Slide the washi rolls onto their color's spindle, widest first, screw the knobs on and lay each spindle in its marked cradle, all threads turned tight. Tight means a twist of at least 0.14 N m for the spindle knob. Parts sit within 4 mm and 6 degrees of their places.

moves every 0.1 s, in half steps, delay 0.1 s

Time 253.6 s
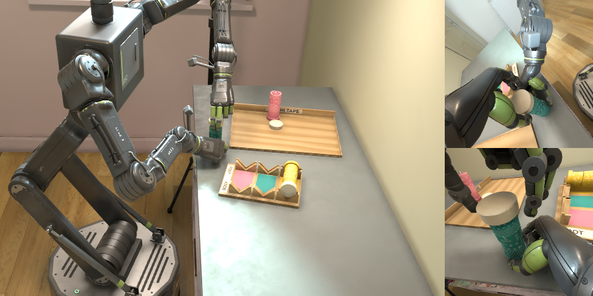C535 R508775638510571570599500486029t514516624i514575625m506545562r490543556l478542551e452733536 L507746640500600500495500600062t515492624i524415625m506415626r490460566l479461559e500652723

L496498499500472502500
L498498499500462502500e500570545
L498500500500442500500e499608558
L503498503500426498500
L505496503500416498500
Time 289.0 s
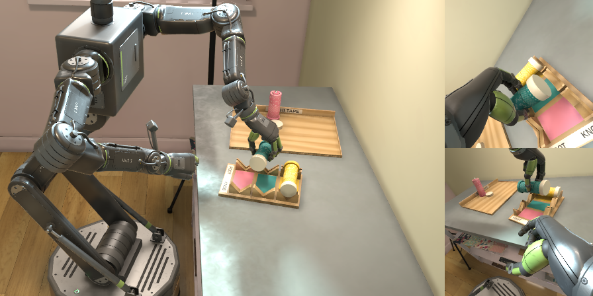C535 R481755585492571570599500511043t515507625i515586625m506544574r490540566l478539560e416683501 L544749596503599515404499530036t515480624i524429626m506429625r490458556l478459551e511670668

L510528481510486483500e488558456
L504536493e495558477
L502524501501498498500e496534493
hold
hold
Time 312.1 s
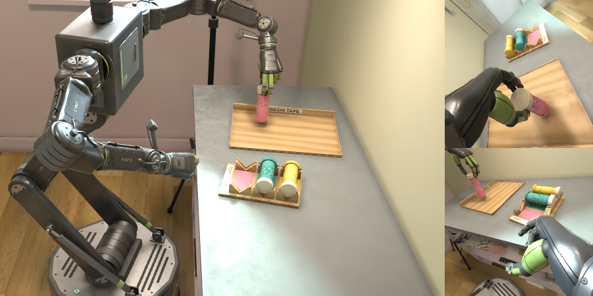C535 R481755586492571570599500511043t515507625i515586625m506544574r490540566l478539560e416683501 L548738684500600501482499598043t515482624i524424625m505423625r490458556l478458551e485682750

R509506521504502501500 L451494450498472500500
R514508525504504501500 L455494455498474500500e492488508
R520510532504508499500 L457494459498474500500
R524512542506510499500 L460492460500476500500
R527512545508510500500 L459494458500476500500
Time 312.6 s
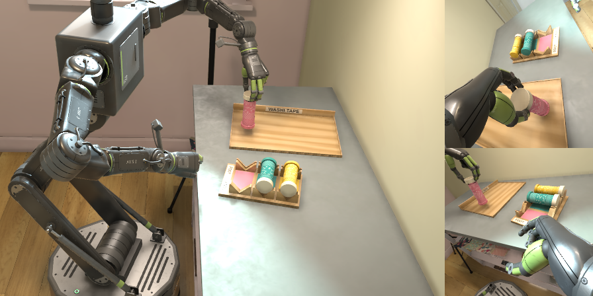C535 R485757592494569573600500508043t515507625i515586625m506544574r490540566l478539560e419693502 L535737670500600500456500590043t515482624i524424625m505423625r490458556l478458551e481679753

R536516557510512500500 L451494450500472502500
R543522570512516499500 L443494441499466502500
R546524575512518499500e535604551 L440494436498462500500
R547524577512516499500 L437492435500462500500
R544522574512514499500 L439492434500462500500
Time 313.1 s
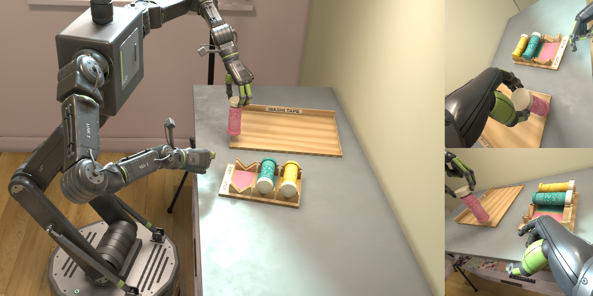C535 R496762608504561579600500496043t515507625i515586625m506544574r490540566l478539560e427716511 L521736656500600500433500575043t515482624i524424625m505423625r490458556l478458551e486678748

R538522565510514500500 L442492438498462500500e570498420
R526524547508510498500 L448494446498468500500e563496417
R511524530 L457494459500478500500t503471492i497516497m501516495r500499500e549496429
R501516514 L476494477500488500500
L490496492
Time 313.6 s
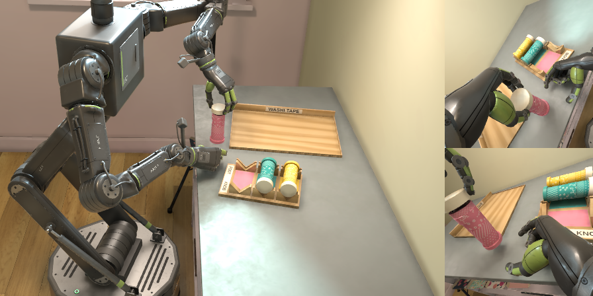C535 R505769624512554583599500486043t515507625i515586625m506544574r490540566l478539560e431735525 L507735641500600500414500552043t515482624i524424625m506423625r490458556l478458551e503678729

hold
hold
hold
hold
hold
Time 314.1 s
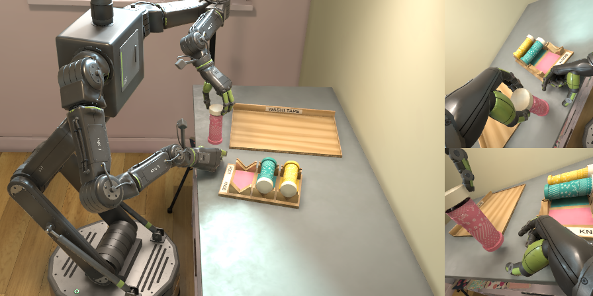C535 R505770624512554583599500486043t515507625i515586625m506544574r490540566l478539560e431736526 L506735640500600500413500550043t515482624i523424625m506423625r490457556l478458551e504678727

R498498499
hold
R500498498
hold
hold
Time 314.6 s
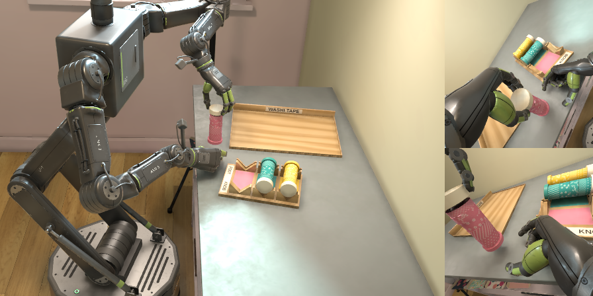C535 R505770624512554583599500486043t515507625i515586625m506544574r490540566l478539560e431736526 L506735640500600500413500550043t515482624i523424625m506423625r490457556l478458551e504678727

L498516499
L498534499
L498542500
R498498500 L500540500
L498530500
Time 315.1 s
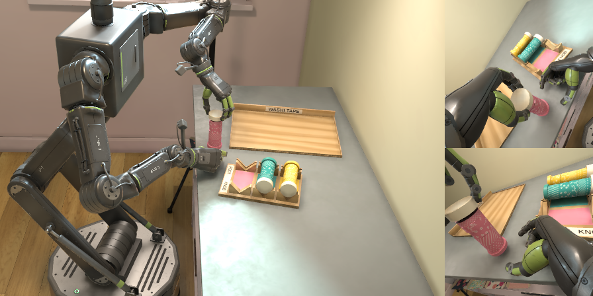C535 R505770624512554583599500486043t515507625i515586625m506544574r490540566l478539560e431736526 L506742639500600500413500550043t515482624i523424625m506423625r490457556l478458551e504684726

R499498502498500500500 L498518500t501477495i499512498m500512497
R498500511492500502500 L498506500t500492499i500504499m500504499
R501502522486500501500 L498500500t500501500i500499500m500499500
R503504532480500503500 Lt500503500i499497500m500497500
R501506533478500503500 Lt500504500i499495500m500495500e501492496
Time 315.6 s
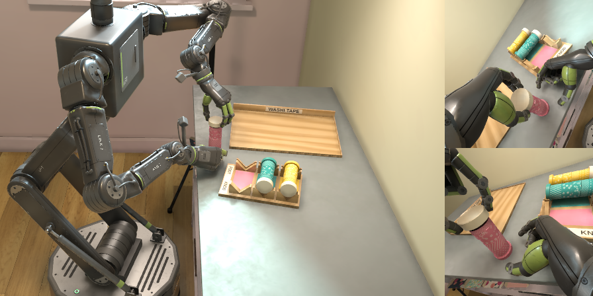C535 R506771626511559580599500486043t515507625i515586625m506544574r490540566l478539560e434736527 L506746639500600500413500550045t515483624i524424625m506423625r490457556l478458551e504686726

R501502520486500501500 Lt500511500i500489500m500489500r500502503l500501504e506468490
R499500506 L498498499t500509500i501491500m500493500r500503504l500501503e508446482
Lt500505500i501496500m500497500r500501505l501502506e508438480
Lr500501503l500501503e505436478
Lt500499500l500500503e503436477
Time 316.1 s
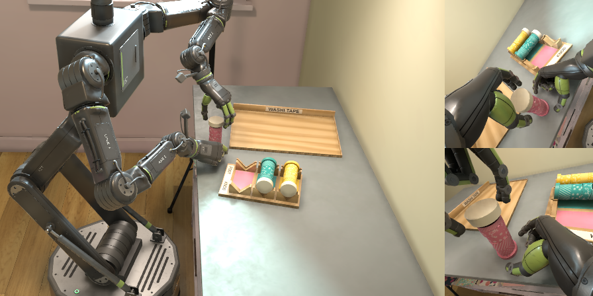C535 R506772630510567573599500486043t515507625i515586625m506544574r490540566l478539560e440738531 L506746639500600500413501550065t515494624i524413625m506413625r490459560l478460555e506676723

R498498500 Lr500500502l500500502e501434471
Lr500500502e500434463
Lr500500502e497434462
L498498499r500500502l501500501e494436458
Lr500500502e491438455
